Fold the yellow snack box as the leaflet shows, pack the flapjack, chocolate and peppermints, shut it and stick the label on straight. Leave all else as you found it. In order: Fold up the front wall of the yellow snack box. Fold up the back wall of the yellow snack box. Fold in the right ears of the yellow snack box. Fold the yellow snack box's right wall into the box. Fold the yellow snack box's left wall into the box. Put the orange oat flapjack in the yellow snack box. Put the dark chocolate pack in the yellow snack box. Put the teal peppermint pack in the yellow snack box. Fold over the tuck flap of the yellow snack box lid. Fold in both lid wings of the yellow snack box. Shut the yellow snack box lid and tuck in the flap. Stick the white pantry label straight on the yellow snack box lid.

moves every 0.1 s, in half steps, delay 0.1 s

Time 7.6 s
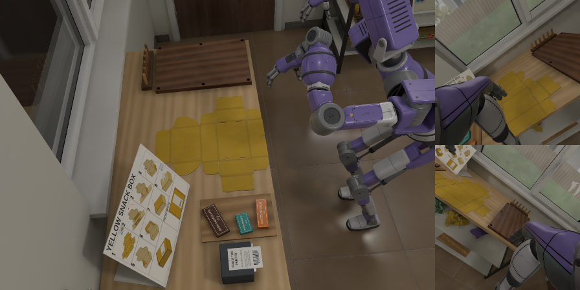C553 R591787639499600500400499492096t515488623i521606624m504606625r487607622e659797657 L547782538500600500600500508096t515512623i521394624m504394625r487393622e576765472

hold
hold
hold
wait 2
R496502502498502499500
R490506503496502499500e493506499
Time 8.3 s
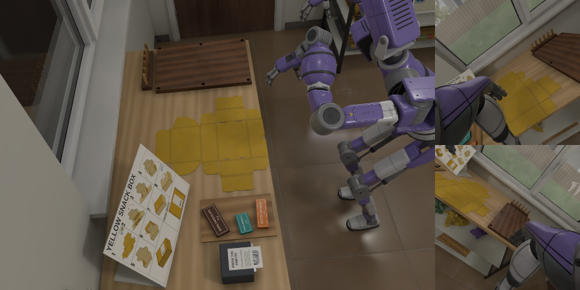C553 R591788639500600500400500492096t515488623i521606624m504606625r487607622e658797657 L547782538499600500600501508096t515512623i521394624m504394625r487393622e576765472

R488508503492502501500e490512497
R482512503489504501500e488516496
R476516504487506500500e487520494
R472520503484506500500e485522493
R465526503482506501500e479526491
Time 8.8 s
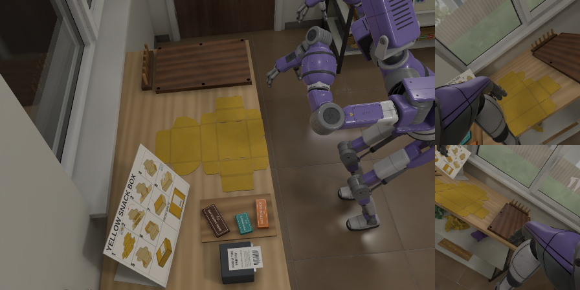C553 R586791639500600490400499496096t515488623i521606624m504606625r487607622e655802655 L547782538499600500600501508096t515512623i521394624m504394625r487393622e576765472

R460530502482506501500e475530490
R453532498480506499500e470532489
R448536495480506499500e466532485
R440540488478504498500e460534483
R435544482480504497500e457534481
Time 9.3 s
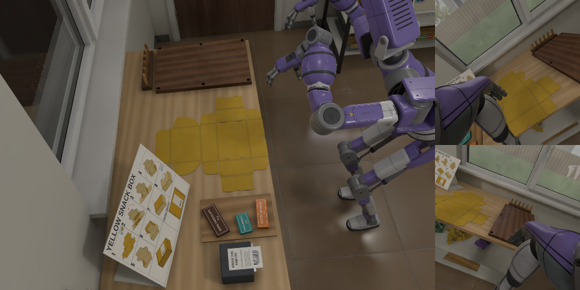C553 R573800638499596472400500501096t515488623i521606624m504606625r487607622e646810652 L547782538499600500600501508096t515512623i521394624m504394625r487393622e576765472

R432546474480504497500e452532480
R426546464481502495500e446530478
R421546458484500495500e439528474
R416546448487500494500e434524471 L499500502501500498500
R416542438488498496500e434518471
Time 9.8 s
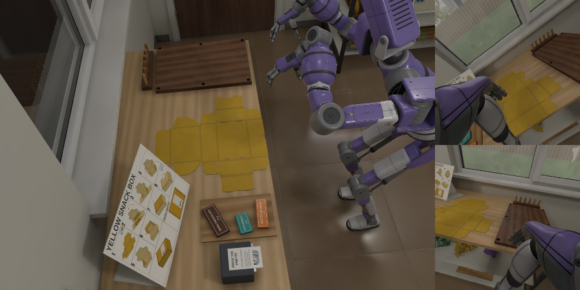C553 R554812629504589455400506502096t515488623i521606624m504606625r487607622e630817646 L547782538499600500600501508096t515512623i521394624m504394625r487393622e576765472

R415540430491496495500e431512468 L500500500
R416536423495496493500e429506467
R421530419499496494500
R422528415504494495500
R426522416508494499500e429488467
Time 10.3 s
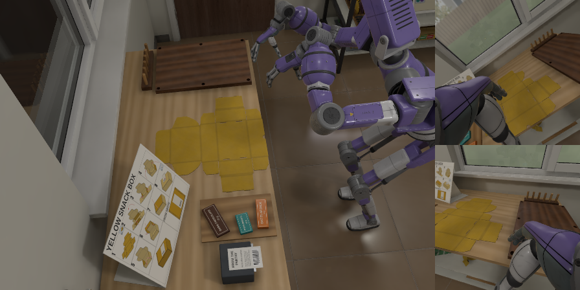C553 R532822609513587451401513497096t515488623i521606624m504606625r487607622e610817637 L547782539500600500600500508096t515512623i521394624m504394625r487393622e576765472

R432518418513494500500e435480469
R439514423514494501500e438474469
R444508430516494502500e442470470
R447506435520494503500e444466471
R451502443522496505500e448464472
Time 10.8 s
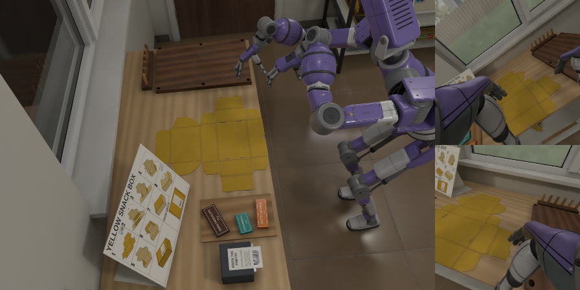C553 R515826589517592464401515492096t515488623i521606624m504606625r487607622e593810629 L547782539500600500600500508096t515512623i521394624m504394625r487393622e576765472

R456500452521496506500e456464475
R459498462521498509500e462464477
R464494469521498509500e466464478
R466492475521498509500e469464481
R470492484519498508500e475468483
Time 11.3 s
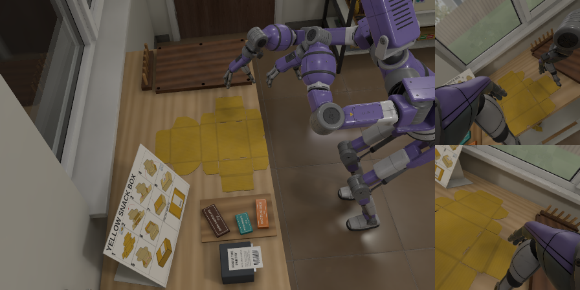C553 R503826579512598484401511492096t515488623i521606624m504606625r487607622e583799623 L547782539500600500600500508096t515512623i521394624m504394625r487393622e576765472

R474492487517500508500e480474484
R478490493515500507500e486476489
R482492496512500507500e488478493
R487492497509500505500e492486494
R491496498506500502500e494490495
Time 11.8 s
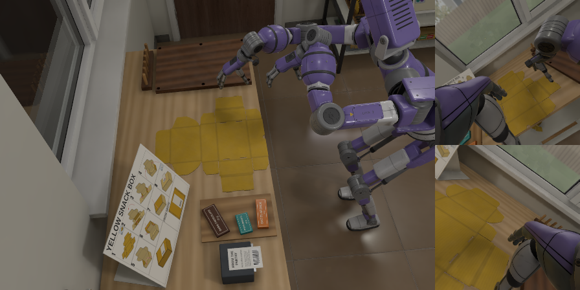C553 R497824577506600499400506493096t515488623i521606624m504606625r487607622e578793619 L547782539500600500600500508096t515512623i521394624m504394625r487393622e576765472

hold
hold
R500498500
hold
hold
R497506500 L483518479e507498472
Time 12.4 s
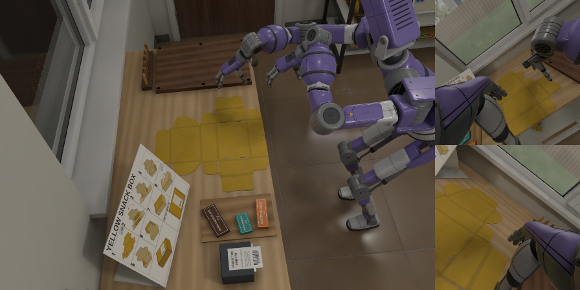C553 R496823577506600500400506493096t515488623i521606624m504606625r487607622e578793619 L547782539500600500600500508096t515512623i521394624m504394625r487393622e576765472

R493514499 L465536457498500499500e516486444
R490520497 L450552437e526480426
R487522497 L440562424501500498500e529500421
R486524499500500503500 L435570418e528530430
R483526499 L432572415501500498500
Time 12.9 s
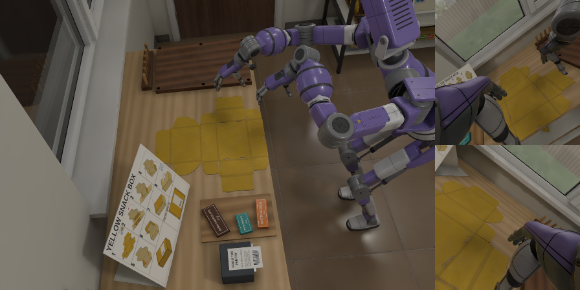C553 R493828576505600500400505493096t515488623i521606624m504606625r487607622e577794617 L534796522501600500600499508096t515512623i521394624m504394625r487393622e582766454

R483532499 L434572416
R483534499 L432570418500500500500e521554463
R481536498 L430574414498500499500e521546468
R481536498 L432572415
R484534500 L434570416501500498500
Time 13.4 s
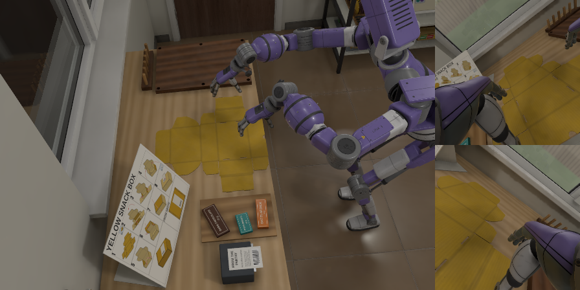C553 R488837576505600500400505493096t515488623i521606624m504606625r487607622e576797612 L515816499503600500600497507096t515512623i521394624m504394625r487393622e587777444

R487530500 L434570419
R490530500 L432572418500500500500
R493528499 L432574418
R494522498 L439574429500500500500
R494520501 L445578441
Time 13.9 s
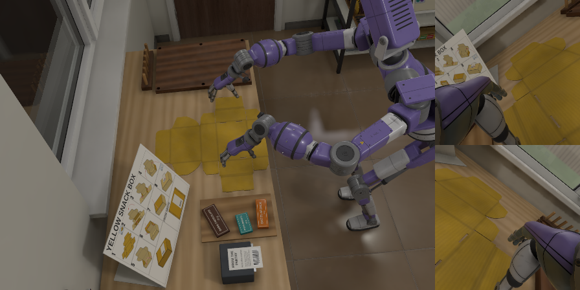C553 R485845576505600500400505493096t515488623i521606624m504606625r487607622e576799609 L498835478506600500600494507096t515512623i521394624m504394625r487393622e587786446

R496516499 L461570469
R497514500 L477558490e488518528
L490532500499500502500
hold
hold
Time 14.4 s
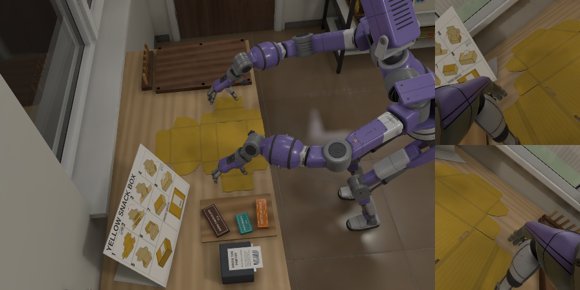C553 R485848576505600500400505493096t515488623i521606624m504606625r487607622e576800608 L492847474505600500600495507096t515512623i521394624m504394625r487393622e585790452

hold
R500502500 L500502500
R504510498 L506510499
R508520496 L510520497
R507524498 L510524497
R503522500 L504520501
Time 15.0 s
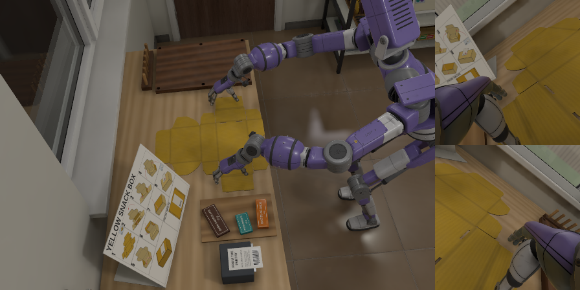C553 R486850575505600500400505493096t515488623i521606624m504606625r487607622e576802608 L493850473505600500600495507096t515512623i521394624m504394625r487393622e586792451

R503514500 L503514502
R504510501 L504510501
R509506502 L507506501
R513504500 L512504502
R516504500 L517504501
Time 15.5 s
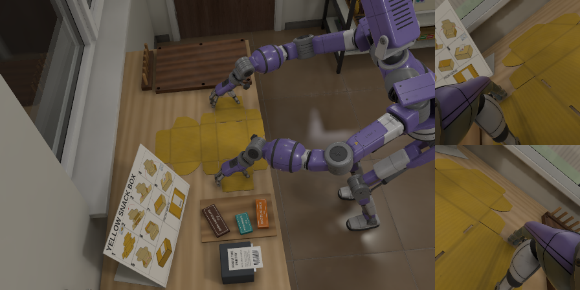C553 R487854576504600500400504493096t515488623i521606624m504606625r487607622e578803609 L495853473505600500600495507096t515512623i521394624m504394625r487393622e587793450

R519506502 L520506501
R523506503 L524506501
R530504504 L532506502
R535504505500498497500m500497501 L536506503
R537504504 L539506503500498497500m500503501
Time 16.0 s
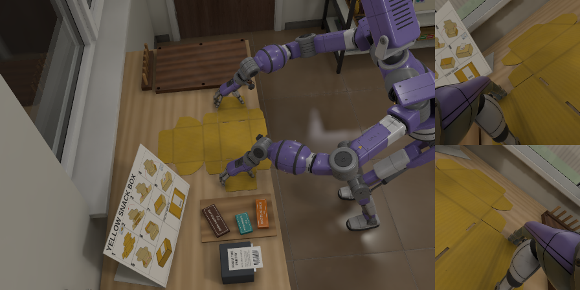C553 R493854576504600500400504493096t515488623i521607624m504608625r487607622e582806616 L501854474504600500600496507096t515512623i521393624m504391625r487393622e592794443

R539504503m500496501 L542504502
R542506505 L545504505m500504501
R542506505m500496501 L545506505i500502501m500504501
R543504504m500496501 L543506504m500504501
R542504502 L542504502m500505501
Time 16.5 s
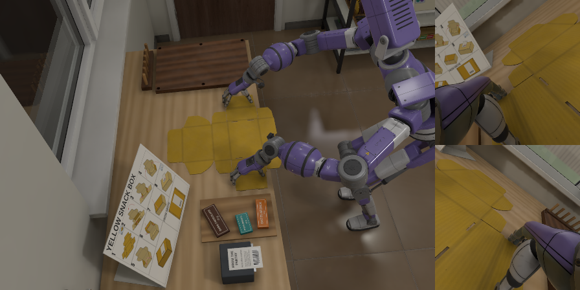C553 R504854577503600500400503492096t515488623i521606624m504608625r487607622e588808624 L512854475504600499600496508096t515512623i521394624m504392625r487393622e598795436

R539506503m500496501 L542504502
R535506505m500496501 L536506503
R532506505m500495501 L533506503
R526506503 L529506502
R522506502 L524506501
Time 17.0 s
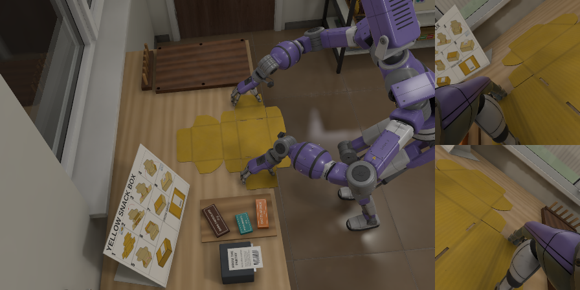C553 R513854578503600500400503492096t515488623i521606624m504607625r487607622e593809629 L521854476504600500600496508096t515512623i521395624m504393625r487393622e604795431

R514506501
L506506499
Rm500495501 Lm500504501
hold
R502502501t500502501i500497501m500497501r500497500 L502500501t500498501i500505502m500502501r500503500
R501478498500498497500t500508501i500492501m500499500r500492500 L499478502t500496501i500506501m500501500r500505500
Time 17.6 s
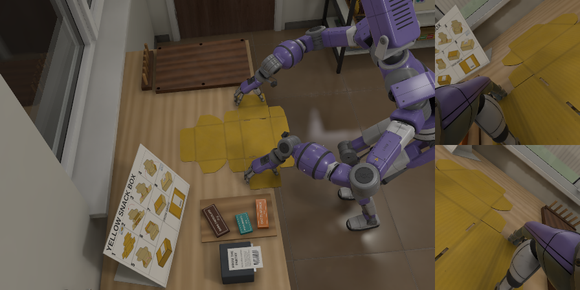C553 R515854578503600500400503492096t515488623i521606624m504607625r487607622e594809630 L524854476504600500600496508096t515512623i521395624m504393625r487393622e605795430

R505452494499496502500t500512501i500489501r500488500 L491456508503498500500t500495501i500505501r500505500
R529448480493484512500t500512501i500490500r500493500 L473456540509498507500t500495502i500499500m500501500r500504500
R557464464488470521500t500508502i500498501m500497500r500499500 L461476574516498512500t500485503i500503500m500505500
R573480456484464526500t500495499i500499500m500498500r500498500 L454490594519498515500t500498500i500497498e460514544
R579486453483462528500t500496498i500496500m500493500r500495500 L450498598520498516500i500497498m500504499
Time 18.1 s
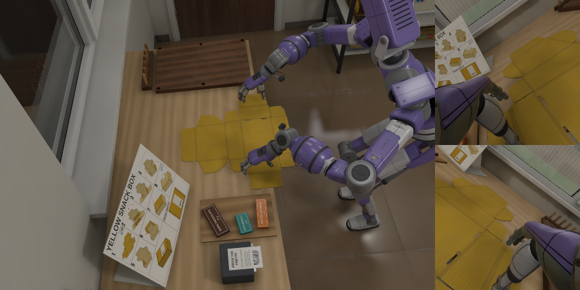C553 R523844572493600494403492477082t515502626i521595626m504604625r488596622e601808638 L517846487498600508600501509084t515501626i521406627m504398626r488400622e598795436

R580486451483462528500t500499499i500498500m500489500 L451500597520498516500t500495501i500497499m500502500
R580488451483462528500i500498500m500488500e554490538 L455504589519496515500t500503500i500492498
R575494447483462528500t500503500m500495500e548494530 L469516565514498511500t500501500i500494498m500502500
R573504440483462528500t500503500m500497500 L482530539509500507500t500488501i500502500m500506500
R569514432483462528500t500503500 L492540517t501470501i500515502m500510500
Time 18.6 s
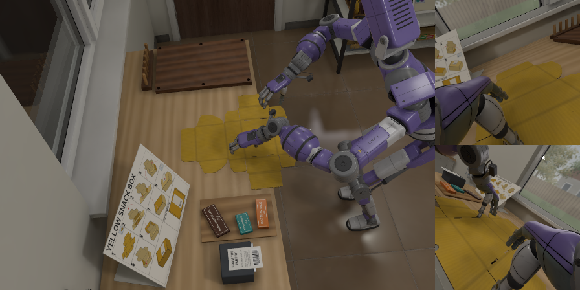C553 R543841558472593474423463449076t515501625i521590626m504592625r488591622e615808647 L506848510487596523599511512086t515503626i521401626m504402625r488400622e591802449

R559520432484466526500t500508501i500496500m500497500 L496540505502498504500t500504499i500499500m500499500
R545520444489474520500t501522500i500487500m500493500 L500536500t499517497i500493498m500494500
R531518458492480514500t500499500i500501500m500499500 L504542498t499524497
R515512478495488506500t500493499m500502500 L507544501t499526496
Lt499528495
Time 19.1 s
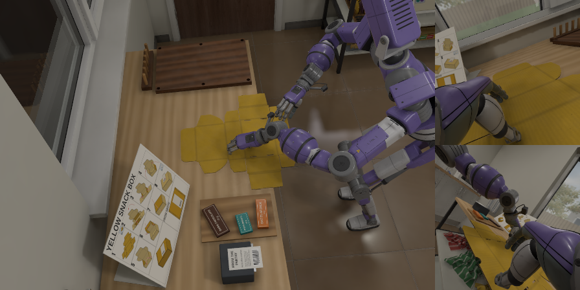C553 R555845542464583457446444437061t515511626i521586626m504588625r488591622e620815644 L504852511484595526598513513072t517488627i521401626m504401625r488400622e592805450

L510544503497500498500t498531493
R497500500 Lt497534491
Lt497536490
R497504500 Lt494528490
R500524500 Lt492521492
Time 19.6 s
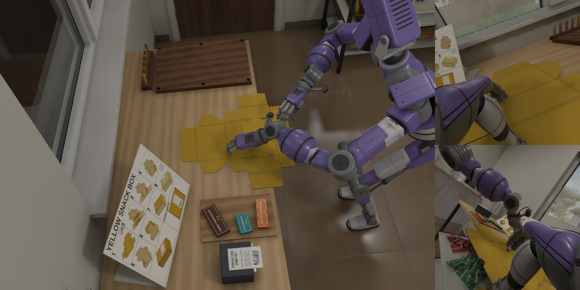C553 R556845542465583456447444437072t515504625i521590626m504590625r488591622e620815644 L504853511486596526599510513095t521511623i521401625m504401625r488400622e591805451

R500544500 Lt490510495
R480544499 Lt494495502i500502501m500502501
R457526496 Lt496472509i500511502m500507501
R457488496 Lt497456510i500519502m500511501
R470452496 Lt498449509i500520501m500514500
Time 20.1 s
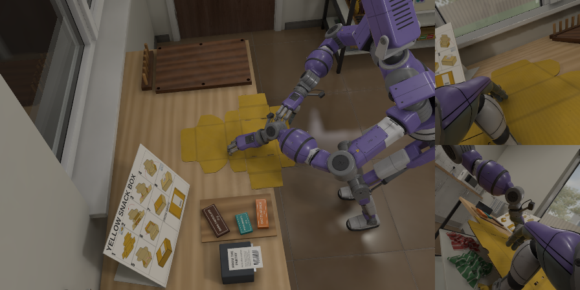C553 R551853542465583456447444437073t516502624i521590626m504590625r488591622e617817642 L505854511486596525599511513096t519522619i521408627m504401625r488400621e592805451

R468436495 Lt498452507
R457438496t498504500 Lt497460504i500503500m500502500
R443448495500500500500t499501500 Lt494497500i500478498m500488500
R433464495 Lt493497499
R427486493 Lt492495500
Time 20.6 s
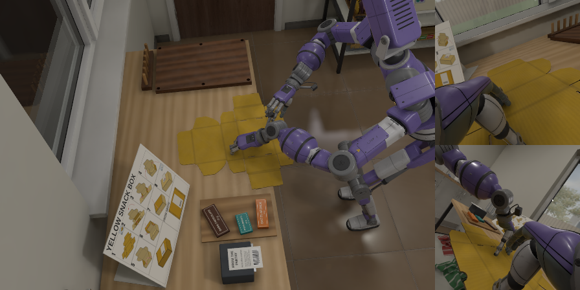C553 R540837540464582456447443437072t515504624i521590626m504590625r488591622e606808641 L506853512489596526599508512088t520511624i521410627m504406626r488400622e591805451

R427502493e452476477 Lt491490501
R438516494e460484476 Lt490487502
R453522495e472492480 Lt489486502
R474516497 Lt489485502
Lt489484502
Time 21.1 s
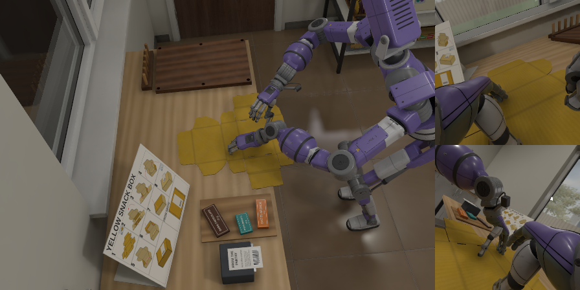C553 R524839539464582456447443437072t515503624i521590626m504590625r488591622e596805636 L506853512489596526599508513096t519512623i521401626m504401625r488400622e591804451

Lt488483502
Lt488482502
Lt488481502
Lt487480502
Lt487478502
Lt487477502
R496504499 Lt487476502
R494506498 Lt486475502
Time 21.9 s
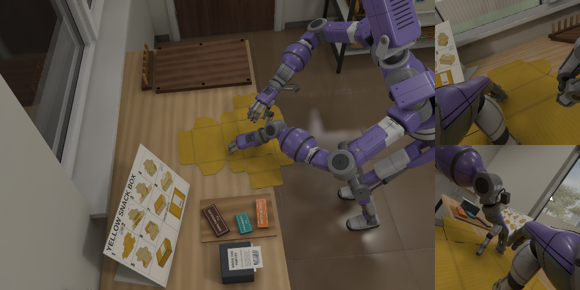C553 R524839539464582456447443437072t515503624i521590626m504590625r488591622e596805636 L506853512489596527599508513095t517511623i521401626m504401625r488400622e591805451

Lt486474502
Lt486474502
Lt486473502
hold
R502498504500498500500 Lt486472502
R518484517500492500500 Lt486472501
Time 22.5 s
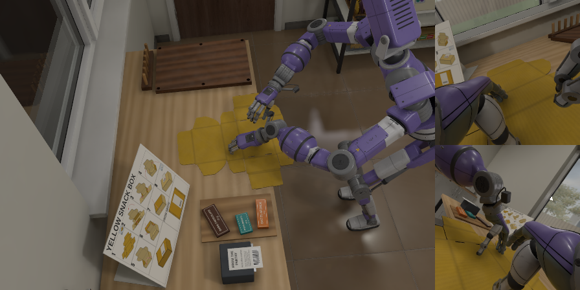C553 R524840539464582456447443437072t515503624i521590626m504590625r488591622e596804636 L506853513489596527599508513094t516510624i521401626m504401625r488400622e591805451

R529482534502494497500
R533504555510508490500 Lt486471501
R526526570514518486500
R502532581514524486500 Lt486471501
R473530573513524487500
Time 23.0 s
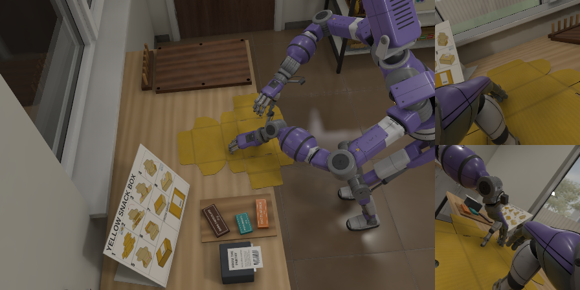C553 R532840553468587464440452436072t515503624i521590626m504590625r488591622e606799646 L506853513489596527599508513093t515509624i521401626m504401625r488400622e591805452

R440524544513524487500 Lt487471501
R418520506515526484500 Lt487470501
R417514462517526478500e419516428
R434510429520526472500
R460510409521524468500
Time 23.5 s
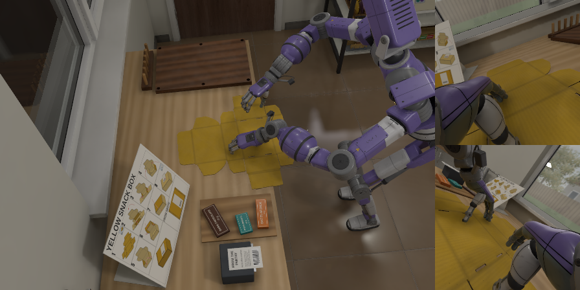C553 R516846557476596483420471448072t515503624i521590626m504590625r488591622e591801633 L506853513489596527599508513093t515509624i521401626m504401625r488400622e591805451

R486510399519522469500
R508508399518518474500
R523510419513512480500e461500420
R537516460506506489500e488502470
R536516493
